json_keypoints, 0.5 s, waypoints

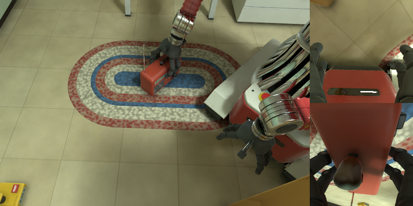R 283 -486 102, 31 -11 -95, -2 99 -12, 79, tips 19 -49 146, 18 47 147, -18 46 147, -18 -48 147. L 397 -17 206, 0 0 -100, 0 -100 0, 126, tips 18 74 147, 18 -74 147, -18 -74 147, -18 74 147. Camera 767 -46 865, -37 -36 -85, -73 69 2
{"right": {"points": [246.2, -473.1, 215.7, 284.1, -535.2, 108.2, 281.9, -436.8, 96.3], "thumb": [18.5, -48.6, 145.6], "index": [18.4, 46.6, 147.0], "middle": [-18.4, 46.4, 147.0], "ring": [-18.4, -48.4, 146.6]}, "left": {"points": [397.6, -16.8, 325.7, 397.5, -89.7, 205.6, 397.5, 56.4, 205.8], "thumb": [18.4, 74.0, 146.6], "index": [18.4, -74.1, 146.5], "middle": [-18.4, -74.1, 146.5], "ring": [-18.4, 74.1, 146.5]}}

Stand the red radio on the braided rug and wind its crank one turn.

{"right": {"points": [250.7, -476.3, 279.2, 280.3, -547.0, 169.4, 283.4, -428.3, 158.5], "thumb": [18.5, -59.1, 146.7], "index": [18.4, 58.2, 146.8], "middle": [-18.4, 58.0, 146.8], "ring": [-18.4, -60.4, 146.7]}, "left": {"points": [397.9, -16.7, 326.2, 397.8, -89.7, 206.2, 397.7, 56.4, 206.3]}}
